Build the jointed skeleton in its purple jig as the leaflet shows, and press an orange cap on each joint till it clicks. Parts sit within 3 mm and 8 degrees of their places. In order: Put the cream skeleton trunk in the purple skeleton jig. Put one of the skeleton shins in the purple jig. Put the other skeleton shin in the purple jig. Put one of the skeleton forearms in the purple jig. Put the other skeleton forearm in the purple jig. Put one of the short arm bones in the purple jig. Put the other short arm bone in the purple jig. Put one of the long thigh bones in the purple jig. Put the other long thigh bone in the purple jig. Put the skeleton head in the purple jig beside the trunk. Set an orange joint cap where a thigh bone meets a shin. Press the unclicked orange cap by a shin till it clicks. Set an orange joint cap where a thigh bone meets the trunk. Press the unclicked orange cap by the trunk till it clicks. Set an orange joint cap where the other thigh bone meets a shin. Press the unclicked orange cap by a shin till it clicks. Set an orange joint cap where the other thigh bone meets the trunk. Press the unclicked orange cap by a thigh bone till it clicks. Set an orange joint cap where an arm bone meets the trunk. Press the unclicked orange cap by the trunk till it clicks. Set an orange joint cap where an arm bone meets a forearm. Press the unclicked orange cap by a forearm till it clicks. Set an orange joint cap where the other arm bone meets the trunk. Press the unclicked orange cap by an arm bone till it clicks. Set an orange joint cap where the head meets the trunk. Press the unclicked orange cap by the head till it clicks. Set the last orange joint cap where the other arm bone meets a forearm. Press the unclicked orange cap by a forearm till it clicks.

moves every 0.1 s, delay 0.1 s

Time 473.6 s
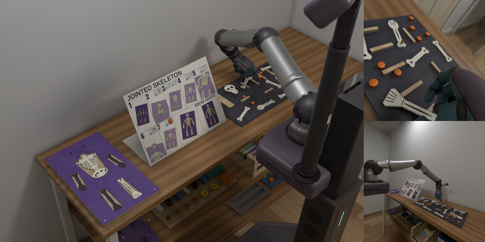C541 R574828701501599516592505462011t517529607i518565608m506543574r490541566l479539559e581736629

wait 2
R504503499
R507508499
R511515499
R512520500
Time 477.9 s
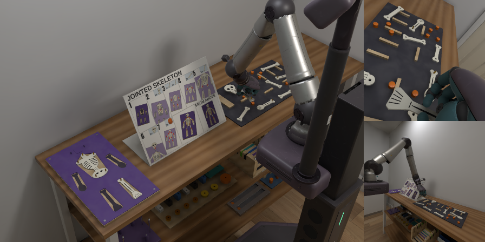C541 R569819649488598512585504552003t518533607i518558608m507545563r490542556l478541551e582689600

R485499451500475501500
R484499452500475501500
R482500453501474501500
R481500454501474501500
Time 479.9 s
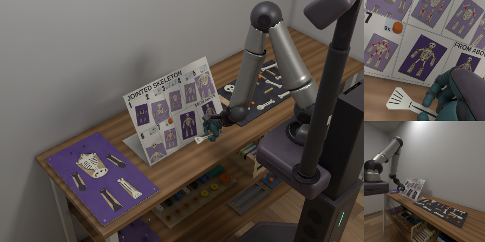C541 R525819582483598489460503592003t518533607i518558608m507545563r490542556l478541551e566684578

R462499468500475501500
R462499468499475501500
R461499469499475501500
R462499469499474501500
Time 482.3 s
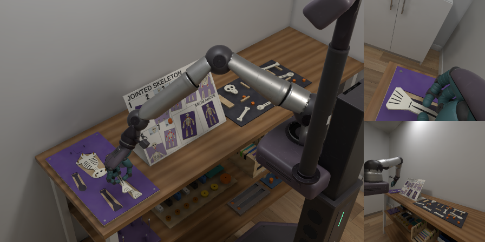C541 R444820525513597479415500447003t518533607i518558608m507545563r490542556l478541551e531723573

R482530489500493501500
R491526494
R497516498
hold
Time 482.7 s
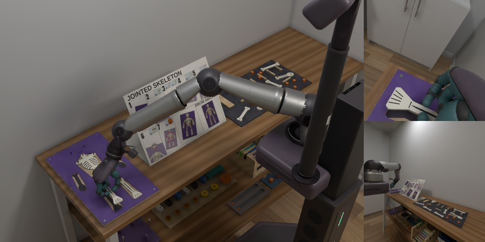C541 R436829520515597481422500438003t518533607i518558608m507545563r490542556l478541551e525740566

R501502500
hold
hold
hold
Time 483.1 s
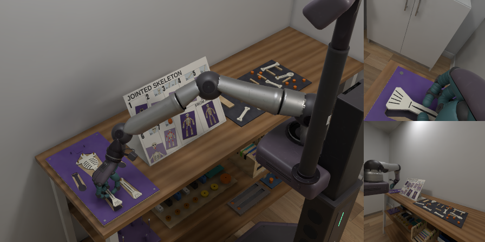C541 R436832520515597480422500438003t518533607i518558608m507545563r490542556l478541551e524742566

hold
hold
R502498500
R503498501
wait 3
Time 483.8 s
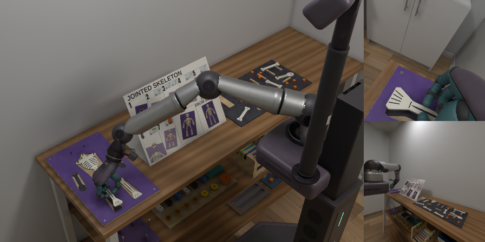C541 R436832520515597480422500438003t518533607i518558608m507545563r490542556l478541551e525741567

hold
R500503500500499500500
R500508500499499499500
R499513500498499498500
R499515500498499498500
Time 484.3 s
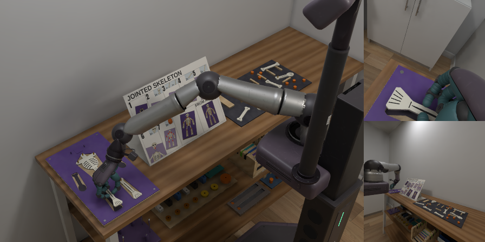C541 R436833520515597480422500437003t518533607i518558608m507545563r490542556l478541551e524743566

R500513500
R501510500
hold
R501502500
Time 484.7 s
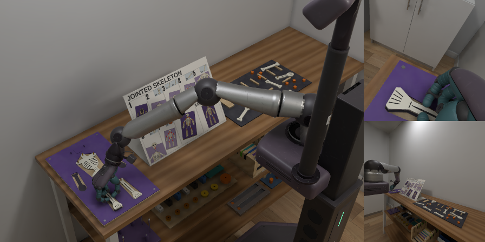C541 R436837520518596479423500436003t518533607i518558608m507545563r490542556l478541551e524749565

hold
hold
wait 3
R502499501500501500500
hold
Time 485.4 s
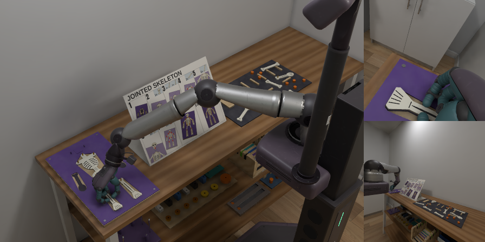C541 R435838520517596479423500437003t518533607i518558608m507545563r490542556l478541551e523749565

R502500501
R502500500
R502501500
hold
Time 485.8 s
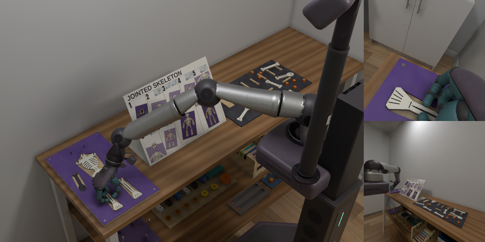C541 R436838521517596479422500437003t518533607i518558608m507545563r490542556l478541551e523749565

R501501500
hold
hold
R502499499
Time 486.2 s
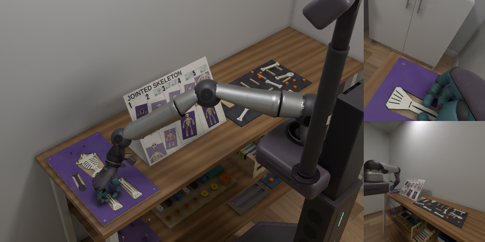C541 R435839521517596479422500437003t518533607i518558608m507545563r490542556l478541551e523750565

hold
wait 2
Rt500503499i500497499
Rt501500500i500499500
Rt500498500i500502500
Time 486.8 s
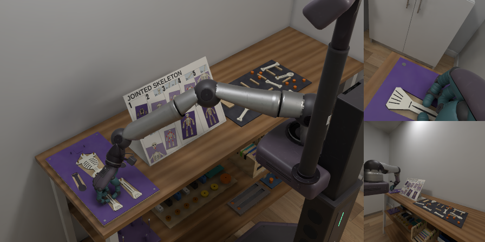C541 R436839520517596479422500437003t518533607i518558608m507545563r490542556l478541551e523750565

Rt500495500i500505499
Ri499507500m500500501r500500501l500500501
Rt500497500m500499503r500500502l500499502
Rt500497501i499506501
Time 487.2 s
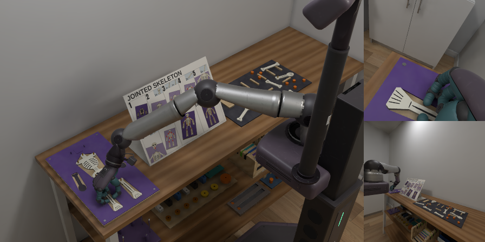C541 R436839520517596479422500437006t518532606i519560607m507545563r490542557l478541551e523750565

R501498500499500500500t500496502i499507502r500499502
Rt500495502i499508502
Ri500503501
Ri500499500
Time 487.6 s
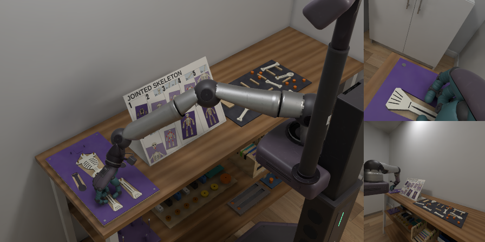C541 R436839520517596478422500437011t518529607i517566608m507544566r490541559l478540553e523750565

Rt500502499i500498499m500499508r500499507l501499506
Rt500504498i500496498m500499506r500500504l501499504
Rm500500502r500500501l501500502
R501498500l501501499
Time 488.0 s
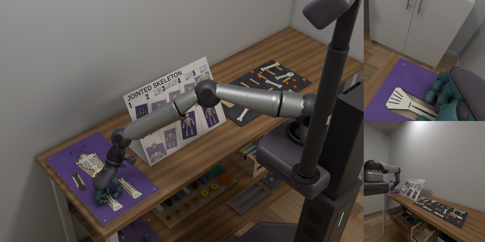C541 R436839520518596478422500437010t518530606i518565607m507543571r490540564l478539557e523750566

R501490500t500500501i500500501m500500499r500500499
R502479501t500498501i500502501m500500503r500500502l500500502
R506464504501501500500t500497501m500500504r500499503l500499503
R511453509501502500500m500500504r500500502
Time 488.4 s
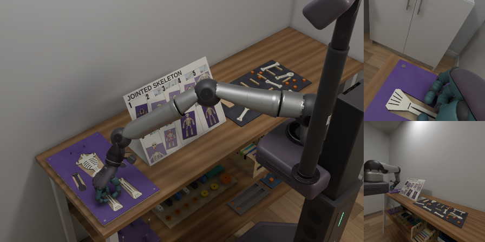C541 R436837520518596478422500437007t518531606i518563607m507543571r490541563l479540557e524748566

R523452519501505500500r500500502
R536459529501508500500t500499500l500500501
R548472537501511501500
R555484543502513501500
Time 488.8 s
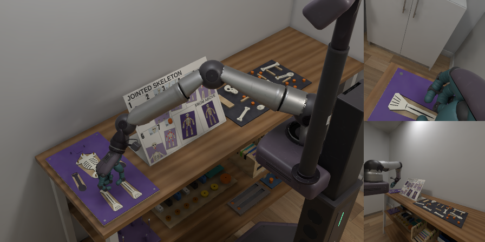C541 R441823525516596478420500441010t518529606i518565607m507543574r490540566l479539559e528731573

R559493545502514500500
R560497546503514500500
R560498545502515500500
R560499546503515500500
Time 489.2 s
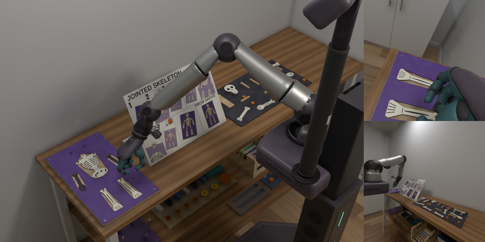C541 R458819540512597478411500454011t518529606i518565607m507543574r490540566l478539560e541714586

R560499546502515500500
R560499546502514499500
R559499546502514499500
R559499546503514499500
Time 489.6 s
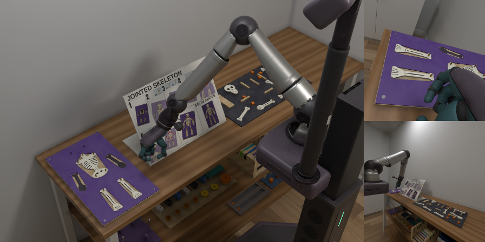C541 R477819555508597479405501469011t518529606i518565607m507543574r490540566l478539560e555705597

R559499546503515499500
R559499546503515500500
R559500546502515500500
R558499546502514499500
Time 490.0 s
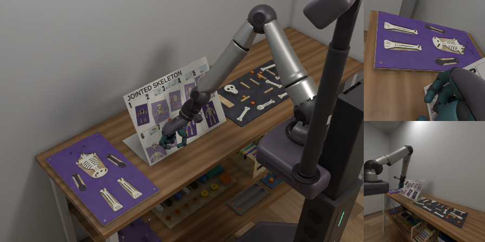C541 R495819570505598481401502485011t518529606i518565607m507543574r490540566l478539560e571700606

R558500546502514499500
R557500547502514499500
R557501548502515499500
R557501548502515499500
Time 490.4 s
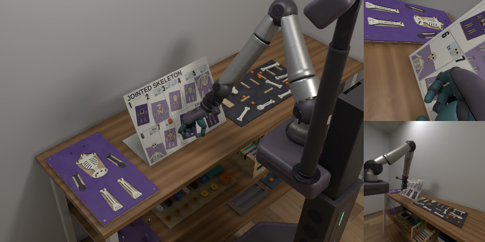C541 R514819585503598482400503502011t518529606i518565607m507543574r490540566l478539560e590697612

R556501549503515499500
R555501549503515499500
R554501550502515498500
R554502550502514498500
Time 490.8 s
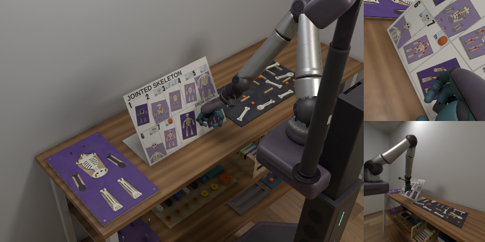C541 R531820601500599485402503519011t518529606i518565607m507543574r490540566l478539560e609696614

R553503551502514498500
R553503552502515498500
R552503552502515498500
R551503553502515498500
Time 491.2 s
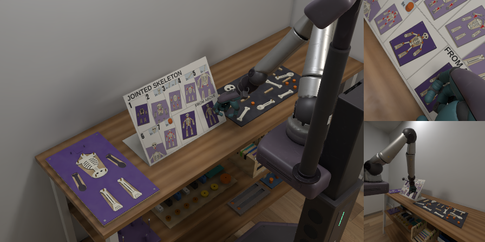C541 R548821618500599487406505534011t518529606i518565607m507543574r490540566l478539560e625696612

R551504553502515498500
R550504554502515498500
R550505554502515498500
R549505554502515498500
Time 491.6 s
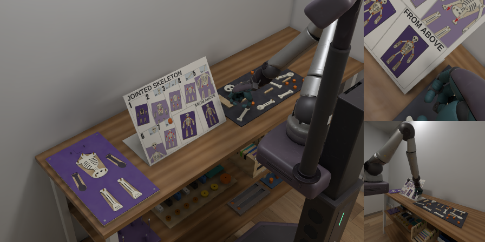C541 R564822636500599488413506550011t518529606i518565607m507543574r490540566l478539560e636698610

R548505555502515498500
R548505555502515498500e511507500
R548505555502515498500
R548505555502515498500
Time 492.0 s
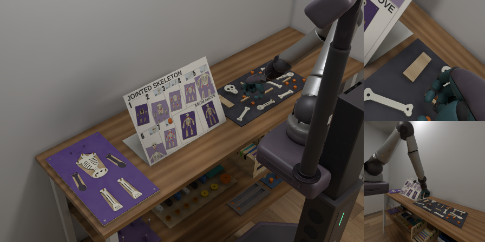C541 R580824654500600490423506564011t518529606i518565607m507543574r490540566l478539560e643700609

R548505555502515498500
R548505555501514497500
R548505555501515497500
R547504555501515497500
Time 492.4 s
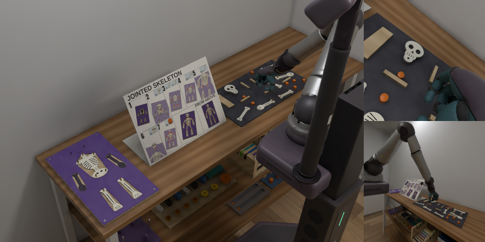C541 R595825672501600491435507575011t518529606i518565607m507543574r490540566l478539560e644704611

R547505555501515497500
R547504555501515497500
R546505554501513498500
R545504552501512498500
